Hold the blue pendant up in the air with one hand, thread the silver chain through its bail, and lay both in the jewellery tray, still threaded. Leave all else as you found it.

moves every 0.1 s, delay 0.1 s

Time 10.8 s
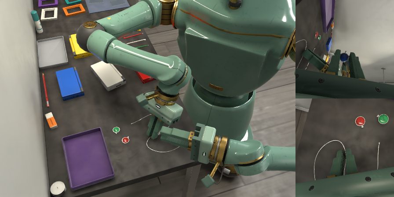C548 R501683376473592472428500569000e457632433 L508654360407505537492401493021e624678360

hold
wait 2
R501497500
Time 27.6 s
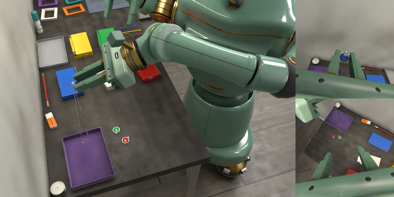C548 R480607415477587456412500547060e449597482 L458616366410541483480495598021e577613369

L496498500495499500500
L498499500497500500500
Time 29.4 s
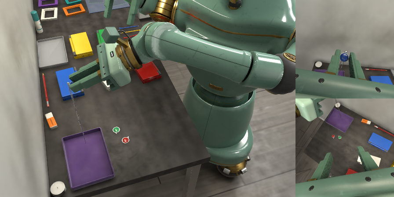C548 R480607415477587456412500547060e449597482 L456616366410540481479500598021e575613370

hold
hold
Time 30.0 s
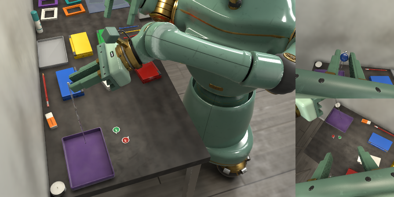C548 R480607415477587456412500547060e449597482 L456616366410540481479500598021e575613370

hold
hold
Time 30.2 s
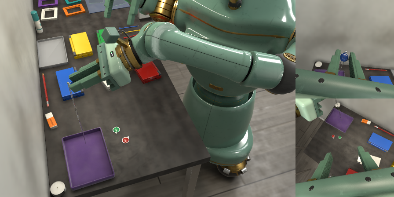C548 R480607415477587456412500547060e449597482 L456616366410540481479500598021e575613370

hold
hold
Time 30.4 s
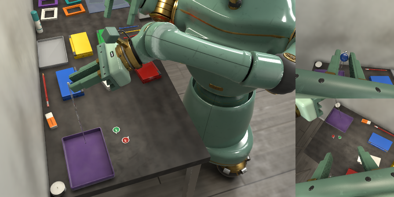C548 R480607415477587456412500547060e449597482 L456616366410540481479500598021e575613370

hold
hold
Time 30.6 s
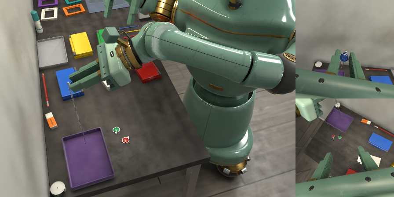C548 R480607415477587456412500547060e449597482 L456616366410540481479500598021e575613370

hold
L501504500
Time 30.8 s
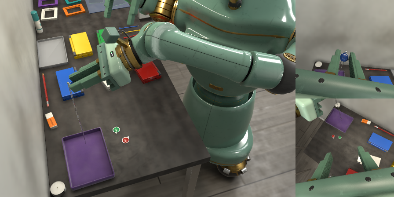C548 R480607415477587456412500547060e449597482 L456616366410540481479500598021e575613370

L501510500500499498500
L500521500501498495500
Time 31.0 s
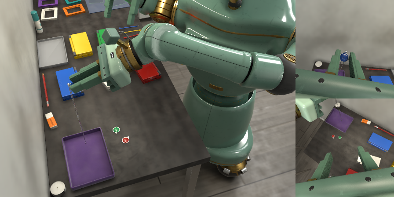C548 R480607415477587456412500547060e449597482 L457618366411541481479500598021e575613370

L500530501502498493500
L501537498502497492500
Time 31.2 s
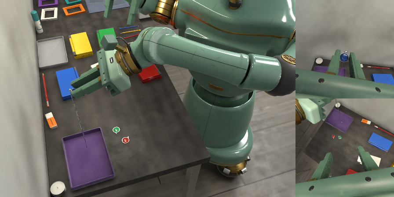C548 R480607415477587456412500547060e449597482 L456625366413546480477499597021e574615370

L502542496503497490500
L502544495504497489500
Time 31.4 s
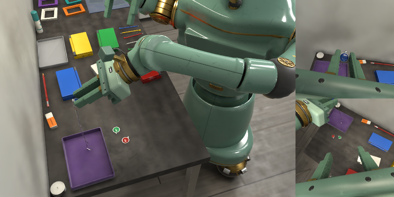C548 R480607415477587456412500547060e449597482 L457634365417552479475499597021e573617370

L503544495503497488500
L503544495503496488500
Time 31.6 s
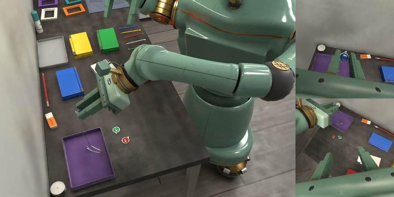C548 R480607415477587456412500547060e449597482 L457644364423560479473499596021e571620371

L503544494503496489500
L503544494503497489500
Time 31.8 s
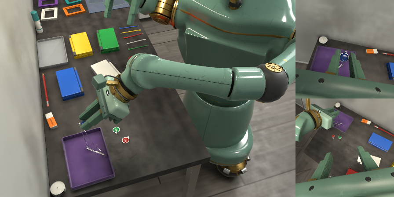C548 R480607415477587456412500547060e449597482 L458654362429567478470499595021e569623372

L503543494503497489500
L503542494503496489500
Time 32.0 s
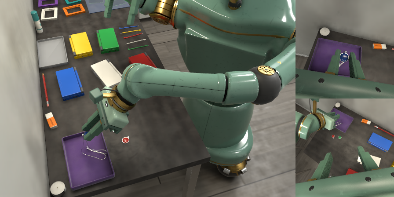C548 R480607415477587456412500547060e449597482 L458664361435573479468499595021e566627374

L504540493503496489500
L506530488502498492500
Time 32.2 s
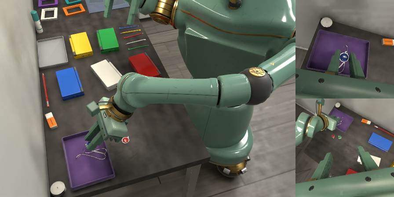C548 R480607415477587456412500547060e449597482 L459673359443579479465500594021e563630377

L507519482501499496500
L508510480
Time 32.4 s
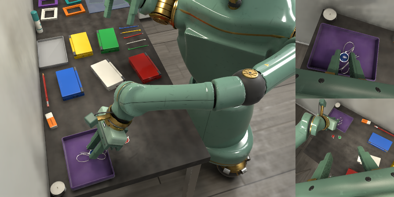C548 R480607415477587456412500547060e449597482 L460678356446581479464500593021e562633378

L508505481
L506504485
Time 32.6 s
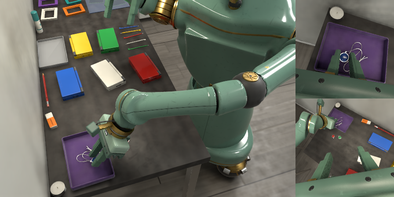C548 R480607415477587456412500547060e449597482 L462679351446581479464500593021e563634376

L503504491
L501502497
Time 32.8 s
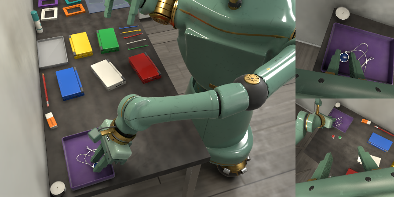C548 R480607415477587456412500547060e449597482 L463680349446581479464500593021e563635376

hold
hold
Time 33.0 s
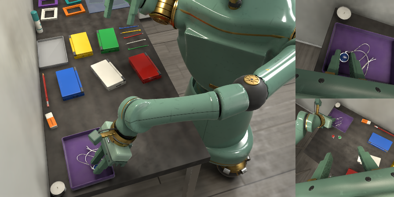C548 R480607415477587456412500547060e449597482 L463680349446581479464500593021e563635376

hold
hold
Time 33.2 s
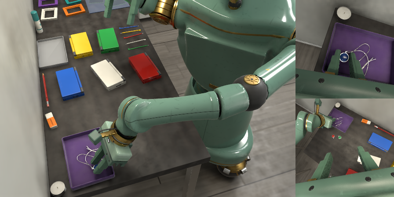C548 R480607415477587456412500547060e449597482 L463680349446581479464500593021e563635376

hold
hold
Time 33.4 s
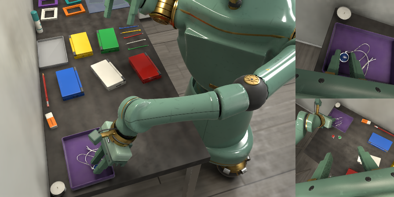C548 R480607415477587456412500547060e449597482 L463680349446581479464500593021e563635376

hold
L501499500500500500510
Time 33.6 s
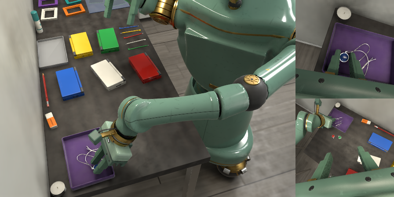C548 R480607415477587456412500547060e449597482 L463680349446581479464500593021e563635376

L501499500500500500509
hold
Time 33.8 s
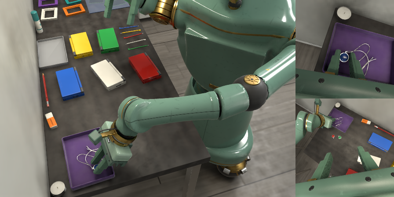C548 R480607415477587456412500547060e449597482 L463680349446581479464500593030e564635376

hold
hold
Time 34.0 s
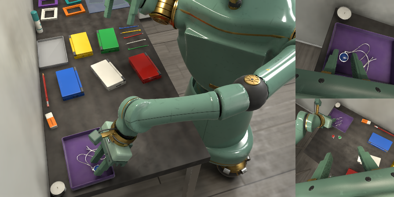C548 R480607415477587456412500547060e449597482 L463680349446581479464500593030e564635376

hold
L500498501
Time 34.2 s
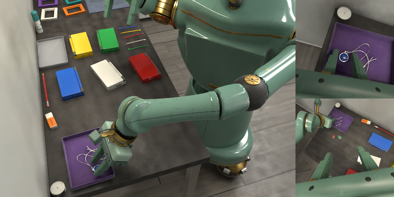C548 R480607415477587456412500547060e449597482 L463680349446581479464500593030e564635376

L501493501
L503485502
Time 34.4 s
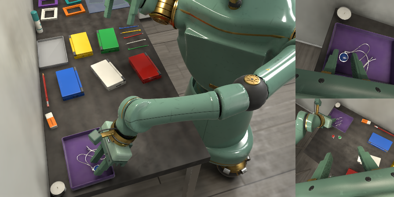C548 R480607415477587456412500547060e449597482 L463679349446581479464500593030e564634376

L507475503
L513468504500500500511
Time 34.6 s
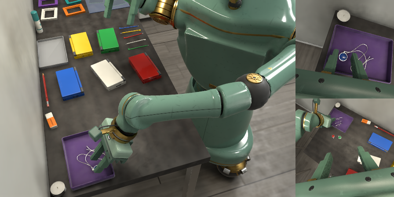C548 R480607415477587456412500547060e449597482 L464674349446581479464500593030e565631374

L522465506
L529463508500500499510
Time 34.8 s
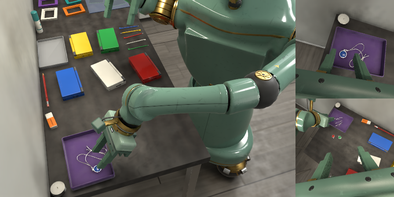C548 R480607415477587456412500547060e449597482 L468667351445581479464500593041e571625370

L533463509501500499500
L532464509501500500509
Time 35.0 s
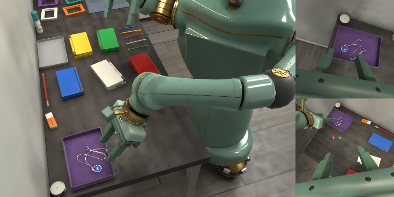C548 R480607415477587456412500547060e449597482 L475658352446581478464500593051e578619366

L528469507
L523475506
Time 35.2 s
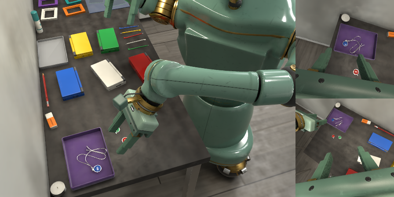C548 R480607415477587456412500547060e449597482 L482651354445581478463500593060e584615363

L515483505
L508490503
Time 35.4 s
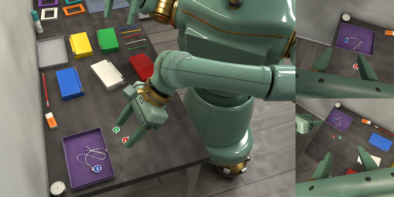C548 R480607415477587456412500547060e449597482 L485648355445581478464500593060e587612362

L504495501
hold
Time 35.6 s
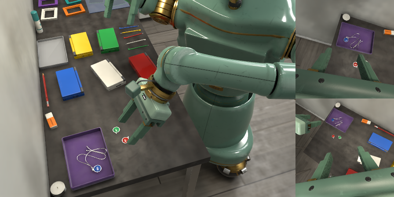C548 R480607415477587456412500547060e449597482 L486647355446581479464500593060e588611362

hold
hold
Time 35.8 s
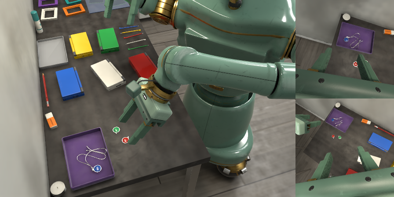C548 R480607415477587456412500547060e449597482 L486646355446581479464500593060e588611362

hold
hold
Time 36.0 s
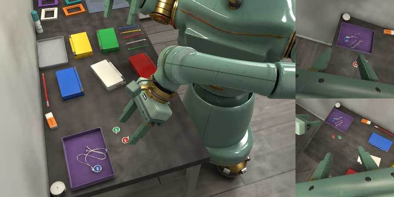C548 R480607415477587456412500547060e449597482 L486647355446581479464500593060e588611362

hold
hold
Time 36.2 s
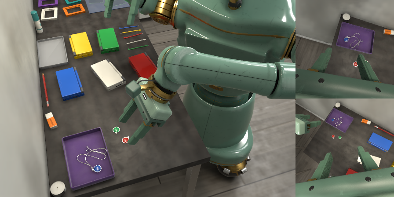C548 R480607415477587456412500547060e449597482 L486647355446581479464500593060e588611362

hold
hold
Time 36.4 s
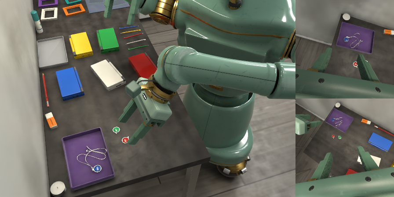C548 R480607415477587456412500547060e449597482 L486647355446581479464500593060e588611362

hold
hold
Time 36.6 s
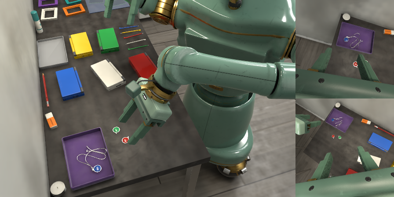C548 R480607415477587456412500547060e449597482 L486647355446581479464500593060e588611362

hold
hold
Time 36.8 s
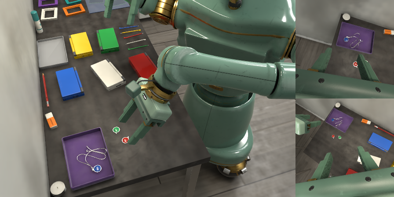C548 R480607415477587456412500547060e449597482 L486647355446581479464500593060e588611362

hold
hold
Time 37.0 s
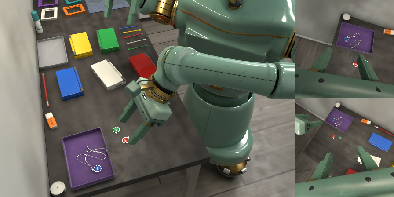C548 R480607415477587456412500547060e449597482 L486647355446581479464500593060e588611362

hold
hold
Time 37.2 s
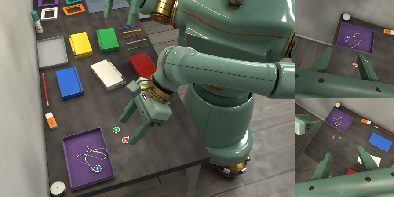C548 R480607415477587456412500547060e449597482 L486647355446581479464500593060e588611362

hold
hold
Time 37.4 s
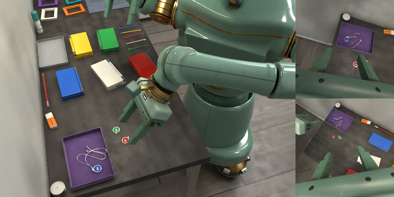C548 R480607415477587456412500547060e449597482 L486647355446581479464500593060e588611362

done
